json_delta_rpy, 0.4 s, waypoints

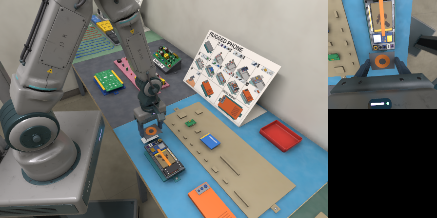R 351 185 882, -1 0 -100, -86 -50 1, 70. Base. Camera 380 -394 1523, 3 74 -68, 100 -4 0

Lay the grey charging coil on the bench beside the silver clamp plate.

{"arm": {"position": {"x": -33.5, "y": 65.3, "z": -37.3}, "rotation": {"roll": 0.2, "pitch": 0.0, "yaw": 0.0}, "grip": 0.55}}
